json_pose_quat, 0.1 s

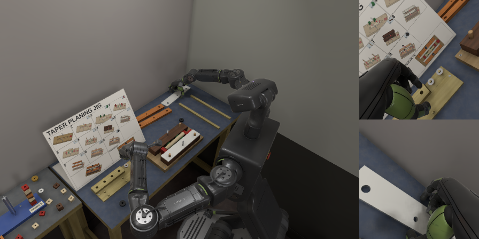R 618 -492 11, -1 0 -100, 99 -13 -1, 41, tips 16 8 117, 15 85 118, 6 43 74, -10 40 66, -21 39 59. L 470 198 138, 0 0 -100, -87 50 0, 17, tips 15 -25 124, 15 -68 125, 6 -44 75, -10 -40 66, -22 -39 60. Base. Camera -57 859 1204, 31 -66 -68, -87 -48 7
{"right": {"position": [0.618, -0.492, 0.011], "rotation": [0.004, -0.751, -0.660, 0.003], "gripper": 0.041, "thumb": [0.016, 0.008, 0.117], "index": [0.015, 0.085, 0.118], "middle": [0.006, 0.043, 0.074], "ring": [-0.010, 0.040, 0.066], "little": [-0.021, 0.039, 0.059]}, "left": {"position": [0.470, 0.198, 0.138], "rotation": [0.002, -0.500, 0.866, -0.002], "gripper": 0.017, "thumb": [0.015, -0.025, 0.124], "index": [0.015, -0.068, 0.125], "middle": [0.006, -0.044, 0.075], "ring": [-0.010, -0.040, 0.066], "little": [-0.022, -0.039, 0.060]}, "base": [0.000, 0.000, 0.000]}

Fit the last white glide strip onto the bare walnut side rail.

{"right": {"position": [0.618, -0.492, 0.006], "rotation": [0.003, -0.751, -0.660, 0.002], "index": [0.015, 0.086, 0.118], "ring": [-0.010, 0.040, 0.067]}, "left": {"thumb": [0.015, -0.024, 0.124], "index": [0.015, -0.069, 0.125], "ring": [-0.010, -0.040, 0.065], "little": [-0.021, -0.039, 0.060]}}
